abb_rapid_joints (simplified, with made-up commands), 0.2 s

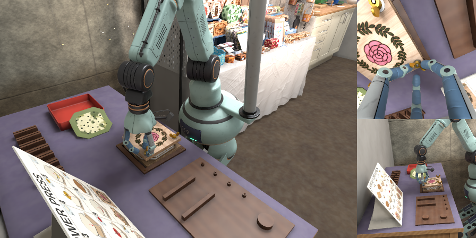R joints -21 11 112 -6 46 -6, 391 147 68, 1 -1 -100, 86 50 0, 23, tips 0 -18 147, 23 6 147, -15 8 146. Torso joints 149. Base. Camera 690 650 560, -56 -62 -54, -75 66 1
MoveAbsJ [-20.7,11.0,111.7,-6.2,46.5,-5.6], v10, fine, tool0;
g_MoveTo 23.3;
Set_thumb [0.0,-18.4,146.5];
Set_index [22.8,5.8,147.4];
Set_middle [-14.9,8.4,146.0];
Set_torso [149.4];
Set_base [0.0,0.0,0.0];

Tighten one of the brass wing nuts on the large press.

MoveAbsJ [-21.0,11.2,111.3,-6.1,46.5,-21.9], v30, fine, tool0;
g_MoveTo 33.4;
Set_thumb [0.0,-24.9,146.5];
Set_index [21.8,10.8,146.4];
Set_middle [-21.2,12.5,146.5];
